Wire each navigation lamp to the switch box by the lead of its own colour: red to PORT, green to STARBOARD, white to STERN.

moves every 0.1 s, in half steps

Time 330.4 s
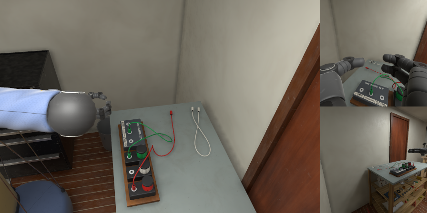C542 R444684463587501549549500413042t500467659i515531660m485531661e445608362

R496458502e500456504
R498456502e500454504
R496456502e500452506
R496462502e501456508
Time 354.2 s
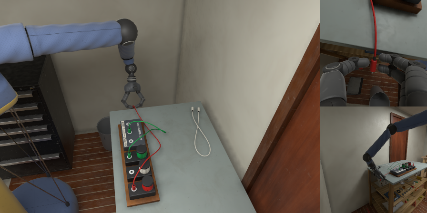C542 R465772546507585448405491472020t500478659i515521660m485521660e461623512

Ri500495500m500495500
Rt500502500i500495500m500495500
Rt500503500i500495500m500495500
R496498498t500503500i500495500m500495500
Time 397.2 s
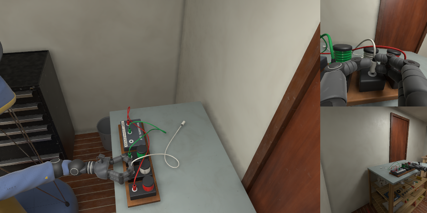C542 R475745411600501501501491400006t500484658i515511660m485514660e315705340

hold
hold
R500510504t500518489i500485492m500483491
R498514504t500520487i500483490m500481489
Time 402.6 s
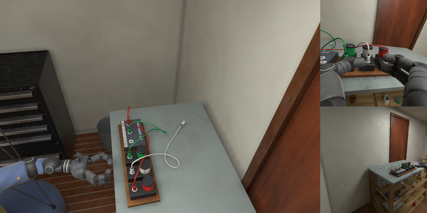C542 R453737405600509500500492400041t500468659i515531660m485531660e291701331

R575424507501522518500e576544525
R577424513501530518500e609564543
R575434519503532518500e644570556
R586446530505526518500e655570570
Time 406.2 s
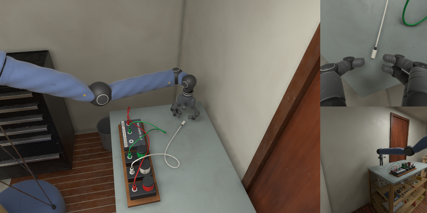C542 R544752505500600502408499538042t500467659i515531660m485531660e430684473

R490502497502516498500
hold
hold
hold
hold
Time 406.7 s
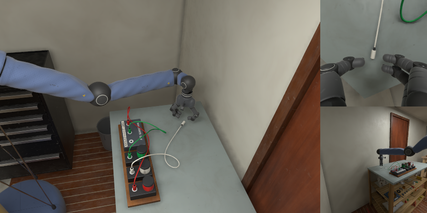C542 R544753505501600502409500542042t500467659i515531660m485531660e429684474

hold
R494492494
R491490493
R491490493
hold
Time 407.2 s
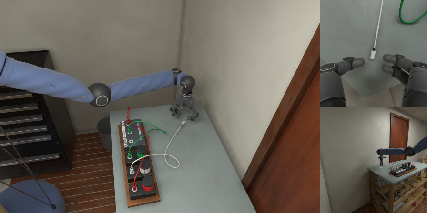C542 R543752504501600502409500542042t500467659i515531660m485531660e429685473

hold
hold
R493504490500504500500t500507500i500495500m500495500
R491518487500506500500
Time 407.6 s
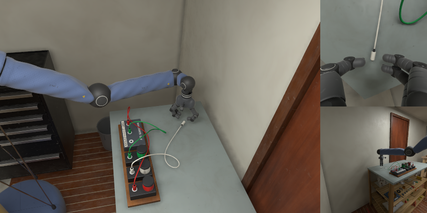C542 R543754503501600502410500543037t500470659i515529660m485529660e429685473

R491534487t500506500i500495500m500495500
R493542490500504500500t500503500i500495500m500495500
R494540494m500497500
R494534496t500501499i500497499m500497499
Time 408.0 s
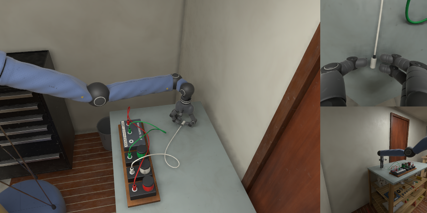C542 R543762502500600503411499545027t500474659i515524660m485524660e427687476

R494524496t500501500i500499500m500499500
R496514496t500503498i500496498m500496498
Rt500499500i500500501m500500501
R496498498t500499500i500501500m500501500
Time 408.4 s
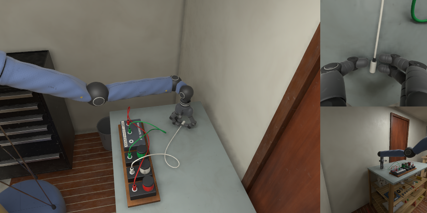C542 R542767502501600503411500545024t500476658i515522659m485522660e425687478

Ri500502501m500502501
hold
Rt500504501i500497502m500496501
R496496498t500505501i500496501
R496494496m500495500
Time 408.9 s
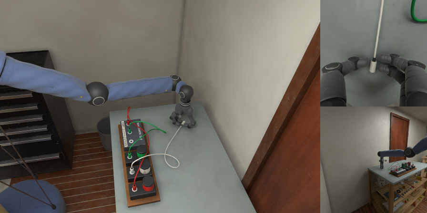C542 R543767502501600502411500545018t500479659i515520660m485520660e425687478

Rt500504500i500495500m500495500
Rt500503500i500495500m500495500
Rt500503500i500495500m500495500
Rt500503500i500495500m500495500
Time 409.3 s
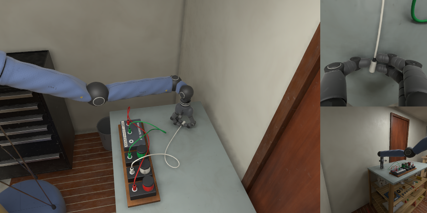C542 R543767502501600502411500545011t500482659i515514660m485515661e425687478

Rt500498500i500495500m500500499
Ri500495500m500501499
Rt500501499i500500499m500499499
Rt500508497i500496498m500493498
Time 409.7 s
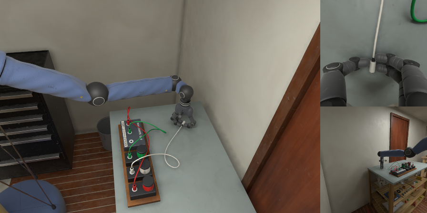C542 R543767502501600502411500545010t500481659i515512660m485515660e425687478

Rt500514493i500492495m500489495
Rt500516491i500488493m500486493
Rt500515491m500486493
hold
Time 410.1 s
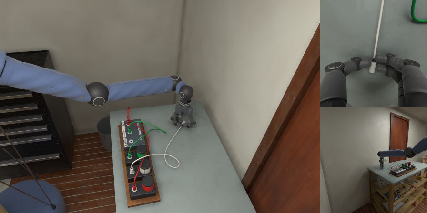C542 R543767502501600502411500545006t500484658i515511659m485514660e425687478

Rt500515492
Ri500488494m500486493
hold
hold
R496496498
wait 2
R496488498
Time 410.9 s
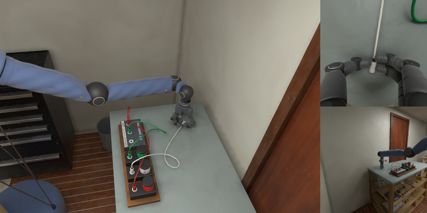C542 R543767502501600503411500545006t500484658i515511660m485514660e425687478

R496476498
R496462498
R496452496
R496450496
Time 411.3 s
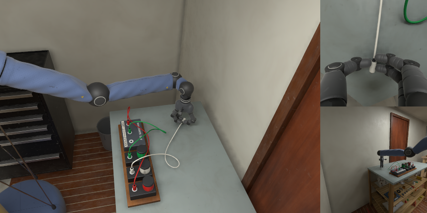C542 R543759502501600502411500545006t500484658i515512660m485514660e427687476

R496458496
R496474496
R496484496
R496490496
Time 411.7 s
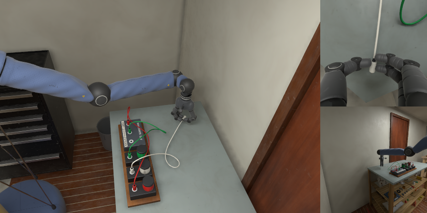C542 R543756502501600502411500545006t500484658i515512660m485514660e429685474

hold
hold
hold
R499488490498488500500
R507480483496476502500
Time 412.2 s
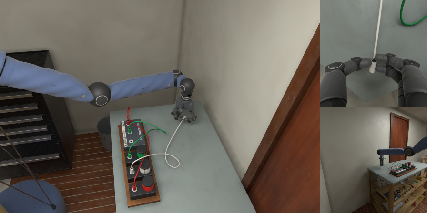C542 R543755502501600502409500542006t500484658i515512660m485514660e429685474

R510472477492464503500
R510466475488454503500
R508462471484444503500
R504458472480436501500
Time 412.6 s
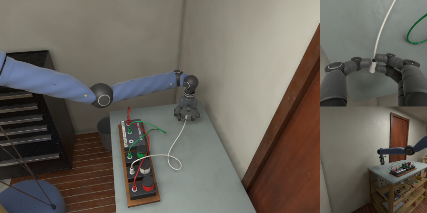C542 R546750497499600493401500511006t500484658i515512660m485514660e433682468

R498458474478432497500e500526446
R492458474476430496500e495536432
R486458477475430492500e491536426
R483458479475432488500e487536423
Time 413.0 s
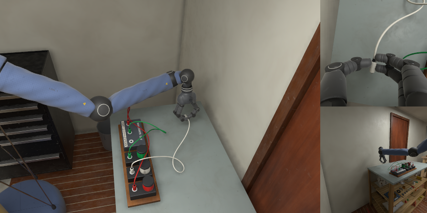C542 R546742492510597477408500460006t500484658i515512660m485514660e433689450

R479460481477434486500e480538417
R475460482477436482500
R469462484478438477500
R467462482480442475500
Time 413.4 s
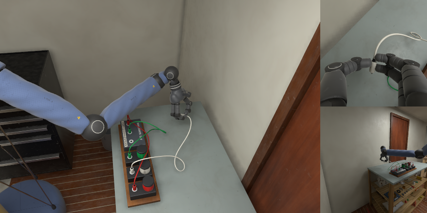C542 R542735489532590470433500426006t500484658i515512660m485514660e429696427

R465462480484446473500
R463460480486448471500
R454460479488452469500e422566437
R450458479490456467500e397584453
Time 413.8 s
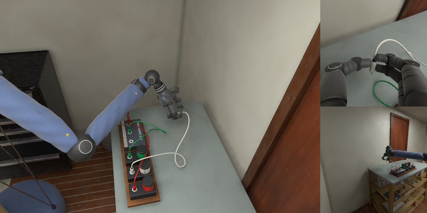C542 R535727486559578479468499405006t500484658i515512660m485514660e418706408

R442458476491460462500
R432456471493464458500
R423452465495474456500e350582440
R415452464497480454500e376546414
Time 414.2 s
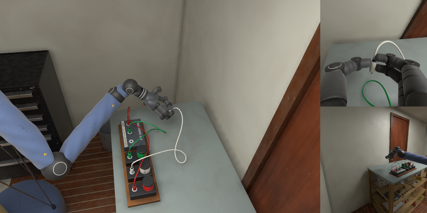C542 R521717480583555497498498400006t500484658i515512660m485514660e390724396

R409458462499488456500
R401464461499494458500
R393472457499500462500
R389482455500504466500
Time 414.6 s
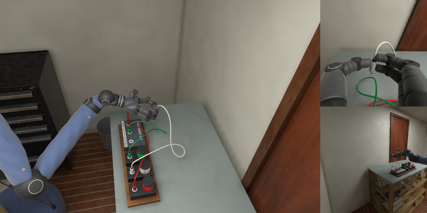C542 R500710473595530503505496400006t500484658i515512660m485514660e370727378

R386496452500504472500e398510445
R388510449499504478500e400500439
R390526445499502484500e401488430
R394536443499500488500e404476420
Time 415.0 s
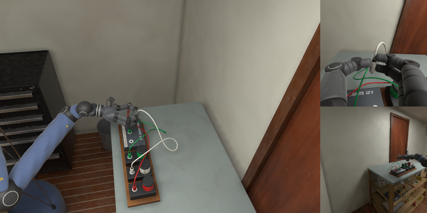C542 R480710465599516502503494400006t500484658i515512660m485514660e348728365

R400548447499494492500e417458403
R408560450498490496500e430440390
R429570461498480496500e436428388
R454580477498468494500e458416389
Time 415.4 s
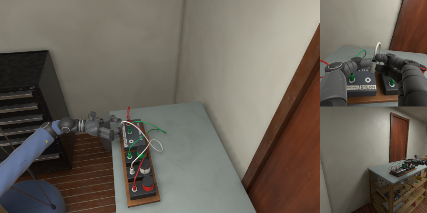C542 R458724454599512511512492401006t500484658i515512660m485514660e332717344

R488582495499462492500
R525572512501462490500
R552554523503476490500
R562532522503494490500
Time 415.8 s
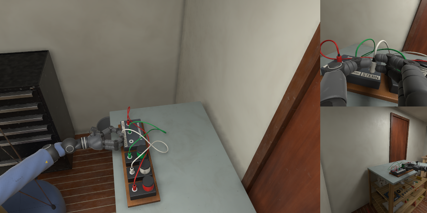C542 R461739456594505534534491406006t500484658i515512660m485514660e339705331

R551512517501506492500e527532540
R531498508500512496500e511532537
R514496501500510498500
R504496500
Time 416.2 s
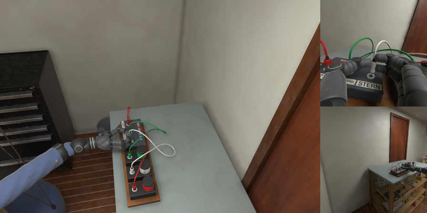C542 R469741458596501528528491404006t500484658i515512660m485514660e341711339

R502496500500502500500
hold
hold
hold
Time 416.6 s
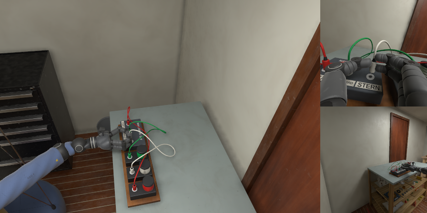C542 R469741458596501527527491404006t500484658i515512660m485514660e341712339

hold
hold
R498498502
R500500504
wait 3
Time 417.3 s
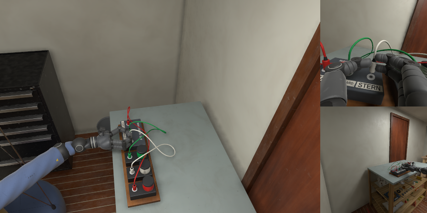C542 R470741458596501527527491404006t500484658i515512660m485514660e341712340

R498502502
R498508502
R498510502
R498508502
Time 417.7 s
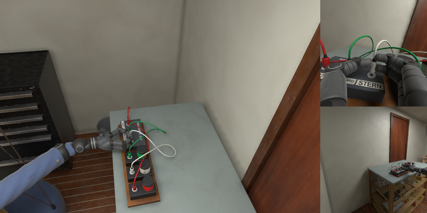C542 R470743458596501527527491404006t500484658i515512660m485514660e341713340

R498506502
R500506502
R502504502
R502502502
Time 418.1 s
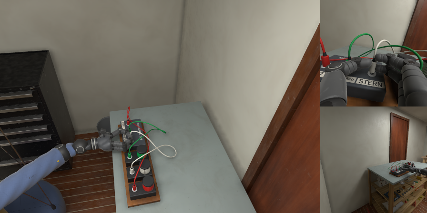C542 R470744458596501527527491404006t500484658i515512660m485514660e341713341

R500502502
R500504502
R498504500
R498504500
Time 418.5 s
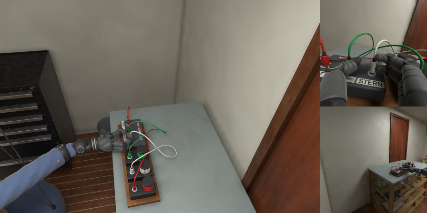C542 R470745458596501527527491404006t500484658i515512660m485514660e341714341

hold
hold
R498508502t500518489i500485491m500483490
R498512502t500520487i500483490m500481489
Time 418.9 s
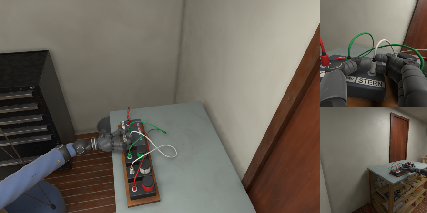C542 R470745458596501527527491404006t500485658i515512660m485514660e341714342

R498514502t500520487m500480489
R498516502t500520487i500482490
R498520502
R498520502
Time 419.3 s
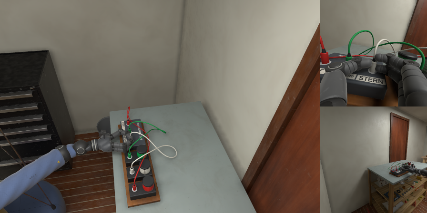C542 R470747458596501527527491404006t500485658i515511660m485514661e340714342

R498514502
R498512502
R498508502
R498502502e506498500
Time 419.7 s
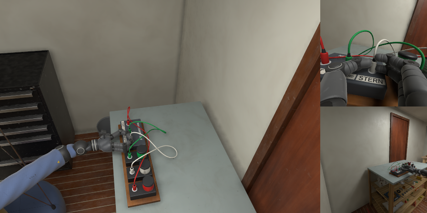C542 R470747458596501527527491404006t500485658i515511660m485514661e340714342

Re506498500
hold
R498502502
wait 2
Rt500515491i500488493m500486492
Rt500503497i500500497m500497496
Rt500495500i500508500m500505499
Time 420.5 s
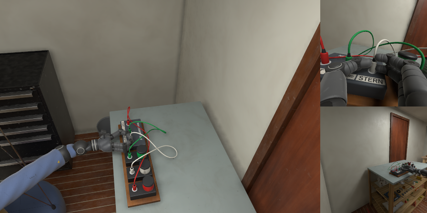C542 R470747458596501527527491404007t500484658i515512660m485515661e341714342

Rt500494501i500508500m500506499
Rt500494502i500508501m500505500
Rt500497501i500503500
Ri500501500m500501500
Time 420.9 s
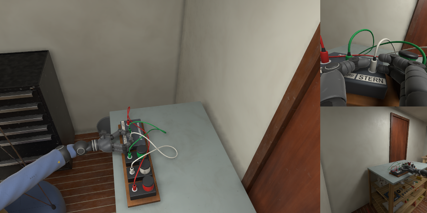C542 R470747458596501527527491404019t500478659i515520660m485520660e341714342

R496496500t500499500i500501500m500501500
R484494497502500500500
R467490492
R451480487504500500500
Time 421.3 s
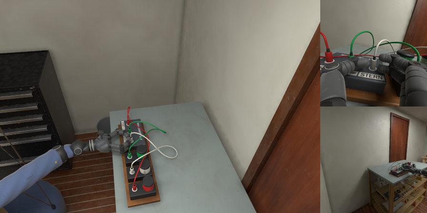C542 R467746458596501527527492404021t500477659i515521660m485521660e338713341

R443468484504500500500t500496500i500504500m500504500
R437450482506500502500t500490500i500510500m500510500e464474466
R435434482506500502500t500490500m500510500e465468462
R443426486506500502500e470470466
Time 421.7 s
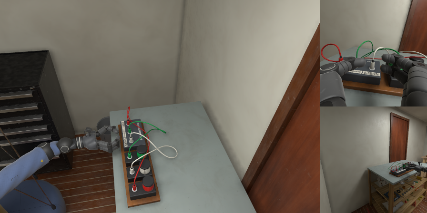C542 R453735453596501527527496404039t500468659i515530660m485530660e330708334

R455426489506500500500e476474472
R469434492506500500500e484478477
R480444495e493484484
R488458499502500500500e497488490
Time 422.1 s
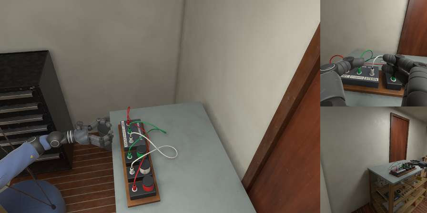C542 R447723452596501527527500404042t500466659i515531660m485532660e325703328

R492472501e502492494
R496484502502500498500
R498494502
hold
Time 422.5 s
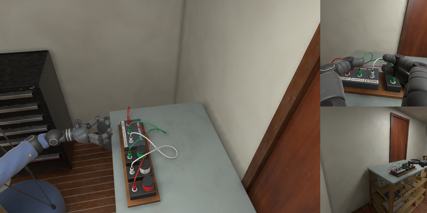C542 R446719451596500527527501404043t500466659i515531660m485532660e325703328

hold
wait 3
R500500504
hold
hold
